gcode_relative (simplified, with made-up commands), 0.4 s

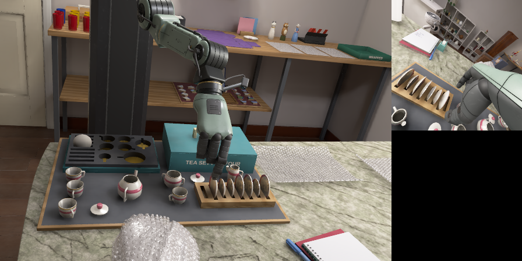R 740 103 111, -1 0 -100, 99 -17 -1, 47, tips 19 11 149, 19 101 150, 8 53 89, -13 48 79. Base. Camera 1435 -238 557, -84 34 -43, 31 94 14

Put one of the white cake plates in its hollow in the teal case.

G91 G1 X8.0 Y8.5 Z-10.1 A-0.4 B-0.1 C2.5 S46.7
